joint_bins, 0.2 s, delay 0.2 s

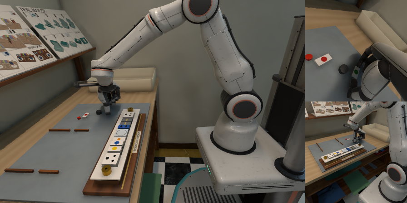R joints 13 21 103 -61 56 78, 623 -243 9, 0 0 -100, 24 -97 0, 28, tips 23 31 155, 23 101 156, 9 62 105, -14 57 94, -30 56 84. Torso joints 362. Base. Camera 371 519 429, 1 -90 -45, -100 2 -6

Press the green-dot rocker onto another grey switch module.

128 128 128 128 128 128 36 129 134 128 129 124 129 128 128 128 128 128 128 128 128 128 128 128 128 128
